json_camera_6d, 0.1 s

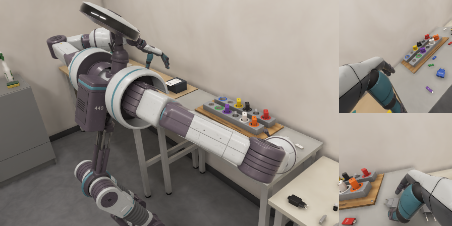R 538 180 1546, -19 31 93, 93 -26 27, 33, tips 22 21 153, 22 94 155, 9 55 93. L -79 -281 1880, 9 86 50, -92 26 -29, 119, tips 22 14 152, 30 -130 154, 6 -130 154. Base. Camera 1008, -9 -86 -50
{"right": {"position": [0.538, 0.180, 1.546], "rotation": [-0.326, -0.916, 0.235, 0.926, -0.259, 0.275], "gripper": 0.033, "thumb": [0.022, 0.021, 0.153], "index": [0.022, 0.094, 0.155], "middle": [0.009, 0.055, 0.093]}, "left": {"position": [-0.079, -0.281, 1.880], "rotation": [0.384, 0.432, -0.816, -0.919, 0.264, -0.292], "gripper": 0.119, "thumb": [0.022, 0.014, 0.152], "index": [0.030, -0.130, 0.154], "middle": [0.006, -0.130, 0.154]}, "base": [0.000, 0.000, 0.000]}

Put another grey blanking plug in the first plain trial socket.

{"right": {"position": [0.544, 0.191, 1.554], "rotation": [-0.321, -0.917, 0.237, 0.929, -0.256, 0.268], "gripper": 0.033, "thumb": [0.022, 0.021, 0.153], "index": [0.022, 0.094, 0.155], "middle": [0.009, 0.055, 0.093]}, "left": {"position": [-0.079, -0.281, 1.881], "rotation": [0.384, 0.432, -0.816, -0.919, 0.264, -0.292], "gripper": 0.119, "thumb": [0.022, 0.014, 0.152], "index": [0.030, -0.130, 0.154], "middle": [0.006, -0.130, 0.154]}, "base": [0.000, 0.000, 0.000]}
